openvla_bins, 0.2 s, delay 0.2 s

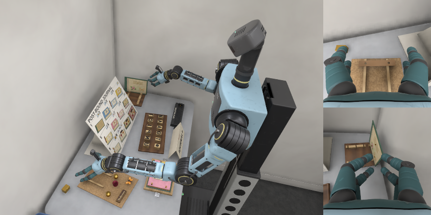R -67 -189 1644, -73 15 66, 38 -72 58, 16, tips 19 -16 131, 19 16 131, -19 16 131, -19 -15 131. L -358 293 1177, -75 23 62, 43 -56 71, 112, tips 18 72 128, 19 -71 128, -19 -71 128, -19 71 128. Base. Camera 1083, 9 -76 -64

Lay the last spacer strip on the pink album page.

128 128 128 128 128 128 37 128 128 128 128 128 128 128 128 128 128 128 128 125 135 136 128 126 126 255 128 128 128 128 128 128 128 128 128 128 128 128 128 128 128
